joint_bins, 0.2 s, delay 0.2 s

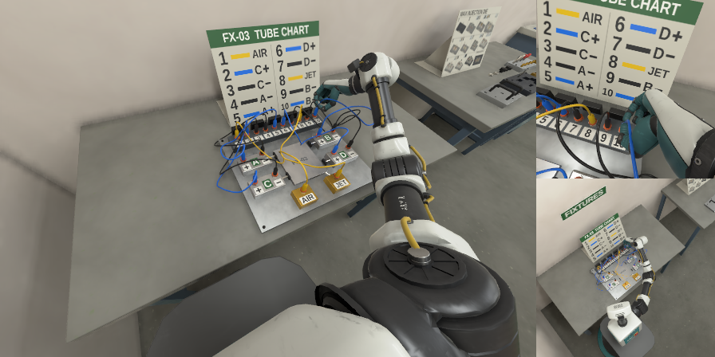R joints 49 52 73 73 -82 4, 581 -501 77, 3 46 -88, 100 -8 0, 0, tips 18 35 107, 19 52 109, 7 44 74, -10 40 66, -21 39 60. Torso joints 208. Base. Head -27 48. Camera 142 -41 487, 46 -30 -84, -45 -89 7

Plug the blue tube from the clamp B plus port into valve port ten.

129 127 126 127 128 126 0 129 141 121 130 119 120 128 128 125 128 128 126 128 128 126 128 128 128 128 128 128
